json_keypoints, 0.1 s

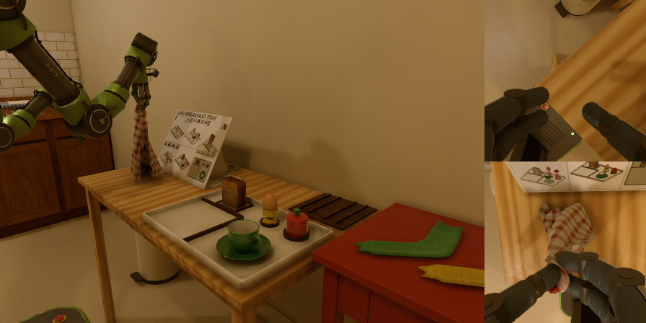R 548 53 1077, 10 15 -98, 7 -99 -14, 0, tips 0 -11 144, 12 1 146, -12 1 145. L 408 324 932, 10 0 -99, 69 -72 7, 29, tips 0 24 145, 12 -23 146, -12 -22 146. Base. Camera -33 -1179 1201, 64 72 -27, 74 -67 -2
{"right": {"points": [535.8, 35.2, 1194.7, 547.4, 62.5, 1078.0, 548.9, 42.8, 1075.2], "thumb": [0.0, -10.9, 143.7], "index": [11.5, 1.5, 145.5], "middle": [-11.5, 1.1, 145.4]}, "left": {"points": [395.7, 324.0, 1051.2, 425.2, 305.8, 933.7, 391.0, 341.3, 930.0], "thumb": [0.0, 23.9, 145.1], "index": [11.5, -22.8, 146.1], "middle": [-11.5, -22.4, 146.3]}, "base": [0.0, 0.0, 0.000]}

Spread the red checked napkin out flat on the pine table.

{"right": {"points": [516.7, 57.3, 1258.3, 532.8, 91.4, 1144.0, 533.5, 71.8, 1140.0], "thumb": [0.0, 1.3, 138.7], "index": [11.5, -8.5, 140.5], "middle": [-11.5, -8.2, 140.9]}, "left": {"points": [395.5, 324.1, 1051.3, 425.0, 306.1, 933.7, 390.6, 341.7, 930.1], "thumb": [0.0, 24.4, 145.0], "index": [11.5, -22.7, 146.2], "middle": [-11.5, -23.5, 146.3]}, "base": [0.0, -0.2, 0.000]}
